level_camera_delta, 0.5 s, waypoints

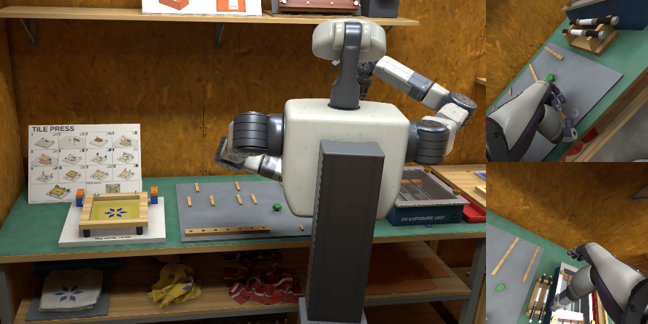R 411 463 1796, 0 100 0, 4 0 100, 96, tips 15 -12 123, 21 106 124, 4 106 125, -13 107 122, -28 104 102. L 314 834 1597, 0 100 0, -10 0 -100, 20, tips 16 -22 106, 17 -72 107, 7 -44 74, -10 -40 66, -21 -39 59. Base. Camera 869, 1 36 93, 100 -4 0

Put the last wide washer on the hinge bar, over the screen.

R500500500 L501529501500500499500t500500500i500500500m500500500r500500500l500500500 B500500500
